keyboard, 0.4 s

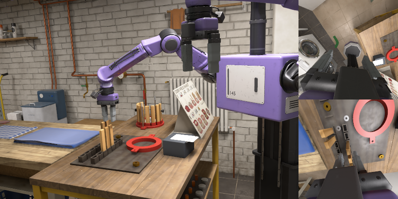R -212 325 1266, 0 100 0, 93 0 -38, 32. L 132 58 720, 0 100 0, -49 0 87, 94. Base. Camera 494, -1 19 98, 100 6 0

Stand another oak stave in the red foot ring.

R> f33
